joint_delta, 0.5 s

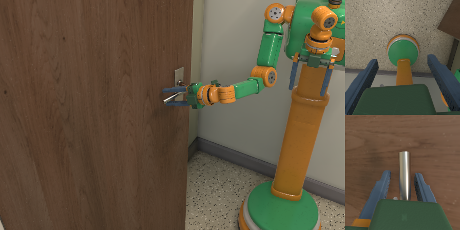R joints 34 -5 30 75 96 75 169, 371 -477 1009, -9 -93 -35, -19 -33 92, 38. L joints 124 -8 -104 49 127 -98 56, 380 -27 1164, 0 0 -100, 0 -100 0, 80. Torso joints 880. Camera 1499 -40 1897, -73 -27 -63, -35 94 0

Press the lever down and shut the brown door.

R503503501495501499500462 L498496499492499498497500
